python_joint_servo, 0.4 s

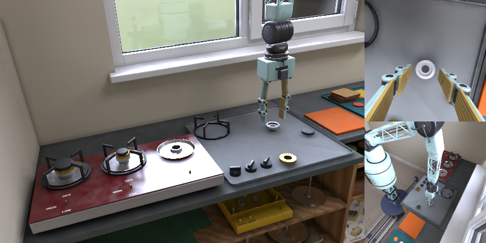R joints 88 60 120 -7 0 9, 54 -631 838, 0 0 -100, -100 0 0, 72. Torso joints 333. Base. Camera 749 416 1409, -25 -87 -43, -95 31 -7
arm.servo_j([1.532, 1.048, 2.091, -0.114, 0.003, 0.156])
arm.gripper.move(0.072)
torso.move(0.333)
base.move(0.000, 0.000, 0.000)

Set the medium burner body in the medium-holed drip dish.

arm.servo_j([1.533, 1.083, 2.075, -0.076, -0.017, 0.118])
